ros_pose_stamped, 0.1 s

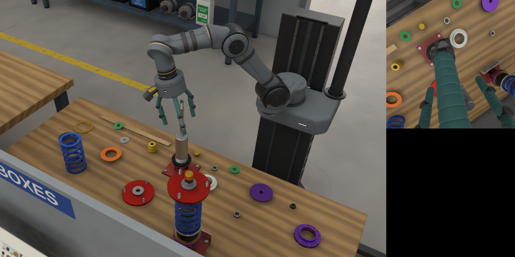R 484 -260 260, -4 23 -97, -21 95 23, 107. Base. Camera 1413 295 1159, -67 -36 -65, -49 87 2
pose: {position: {x: 0.4838, y: -0.2596, z: 0.2599}, orientation: {x: 0.109, y: -0.987, z: -0.115, w: 0.009}}
gripper: {position: 0.1067}
base: {forward: 0.0000, left: 0.0000, turn_left: 0.000}

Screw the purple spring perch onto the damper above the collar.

pose: {position: {x: 0.4897, y: -0.2068, z: 0.2619}, orientation: {x: 0.177, y: -0.977, z: -0.118, w: 0.016}}
